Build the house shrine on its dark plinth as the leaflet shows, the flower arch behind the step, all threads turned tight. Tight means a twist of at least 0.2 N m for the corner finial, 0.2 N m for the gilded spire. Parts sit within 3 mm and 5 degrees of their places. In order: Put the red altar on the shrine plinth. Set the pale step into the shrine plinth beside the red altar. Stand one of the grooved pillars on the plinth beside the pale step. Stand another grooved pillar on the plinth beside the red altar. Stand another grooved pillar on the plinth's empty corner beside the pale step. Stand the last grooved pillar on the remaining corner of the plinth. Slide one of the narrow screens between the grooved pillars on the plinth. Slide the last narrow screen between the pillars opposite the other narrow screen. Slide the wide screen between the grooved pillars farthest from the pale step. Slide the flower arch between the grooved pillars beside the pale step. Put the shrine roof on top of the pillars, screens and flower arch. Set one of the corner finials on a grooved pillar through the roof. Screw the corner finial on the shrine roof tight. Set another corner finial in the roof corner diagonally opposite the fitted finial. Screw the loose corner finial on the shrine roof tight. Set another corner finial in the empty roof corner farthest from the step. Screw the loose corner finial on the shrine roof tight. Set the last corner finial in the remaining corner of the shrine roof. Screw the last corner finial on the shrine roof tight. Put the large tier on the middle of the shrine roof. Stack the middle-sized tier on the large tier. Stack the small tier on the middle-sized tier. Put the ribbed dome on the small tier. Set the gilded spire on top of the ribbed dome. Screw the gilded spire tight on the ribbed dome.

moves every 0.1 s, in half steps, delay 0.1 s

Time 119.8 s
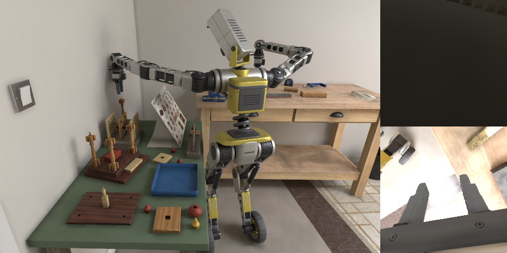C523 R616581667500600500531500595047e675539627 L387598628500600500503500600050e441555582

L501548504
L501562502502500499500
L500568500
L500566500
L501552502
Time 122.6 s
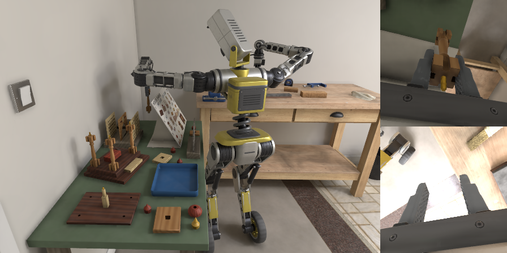C523 R616581667500600500531500595047e675540628 L436603636500600501503499600030e437560565

L534498506
L513500503500500500500
hold
hold
hold
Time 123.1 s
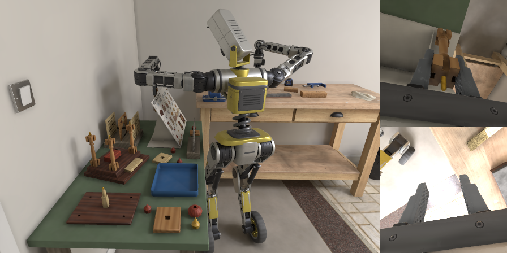C523 R616581667500600500531500595047e675540627 L442603637500600500503500600030e437560566

B497500506
B491500518
B484499533
R499498498 L499500496 B478499546
L499500496 B473499557
R497500499 B469498566
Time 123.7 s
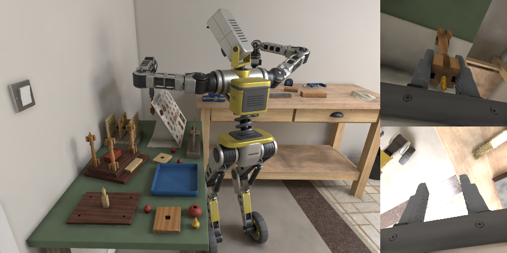C523 R606581664500600500520500598047e668539633 L437603615500600500492500600030e440560539

L499498498 B466498571
B465498573
B466498572
L500500500 B468498568
B472498560
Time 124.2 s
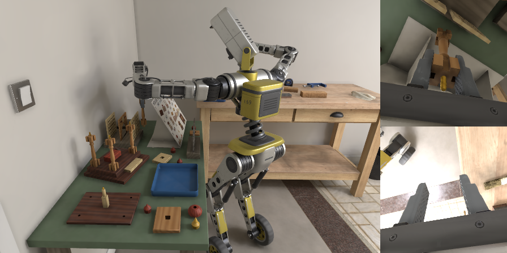C523 R584581654500600500494500600047e651539639 L433603561500600501466499594030e457560489

B477498550
B483499538
L501500504 B489500523
R502500502 B496500509
L501500504
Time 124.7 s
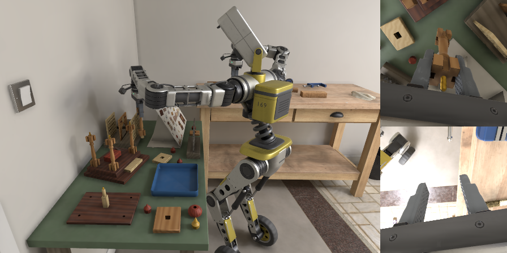C523 R573581645500600501479500598047e644539641 L438603532500600501452499588030e469560468

hold
hold
hold
hold
hold
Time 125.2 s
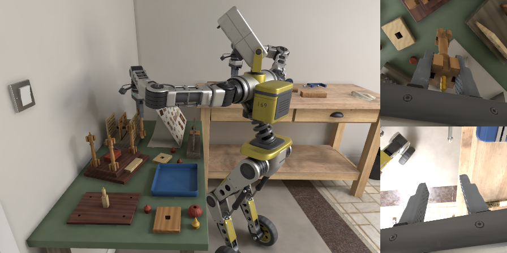C523 R573581646500600500479500598047e644540641 L438603533500600500453500588030e469560469

L487498494500492500500
L472494489500480500500
L446488479500464500500
L424486470500450500500
L406496463500438500500
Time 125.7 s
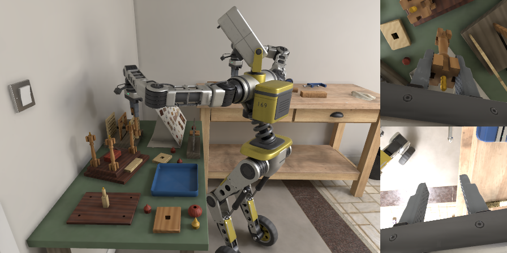C523 R574581646500600500479500598047e644540641 L429601530500600500436500577030e468559470

L400508460498434502500
L406524463498438502500
L422536469500448502500
L450538480500468502500
L478532492498486502500
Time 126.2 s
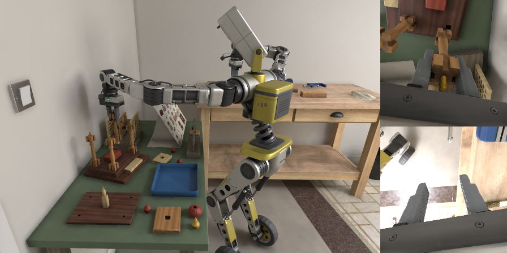C523 R573581646500600500479500598047e644540641 L406606521500600501406500534030e465560479

L494518499
hold
hold
hold
L500510502
L501520504502498500500
